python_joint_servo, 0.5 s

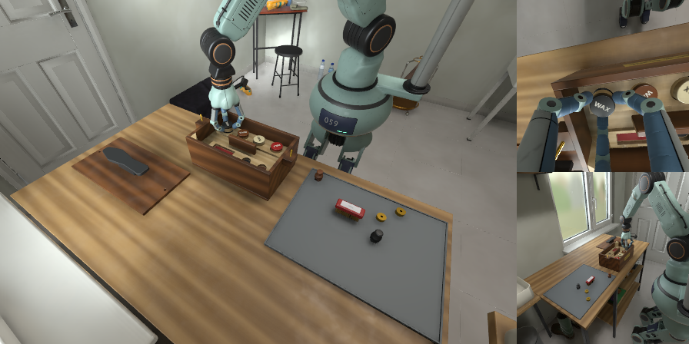R joints 33 32 102 -1 42 -82, 381 -290 104, -9 -5 -99, 63 77 -10, 33, tips 0 -25 146, 21 12 146, -21 12 146. Torso joints 268. Base. Camera 888 145 561, -59 -36 -72, -53 85 1
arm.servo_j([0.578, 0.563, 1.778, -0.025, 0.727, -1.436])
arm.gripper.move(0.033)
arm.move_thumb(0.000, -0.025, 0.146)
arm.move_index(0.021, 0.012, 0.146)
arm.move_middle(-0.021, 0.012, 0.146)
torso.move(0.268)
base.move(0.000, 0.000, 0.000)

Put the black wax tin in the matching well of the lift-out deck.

arm.servo_j([0.577, 0.580, 1.779, -0.026, 0.707, -1.434])
arm.gripper.move(0.018)
arm.move_thumb(0.000, -0.017, 0.143)
arm.move_index(0.010, 0.005, 0.141)
arm.move_middle(-0.010, 0.006, 0.141)
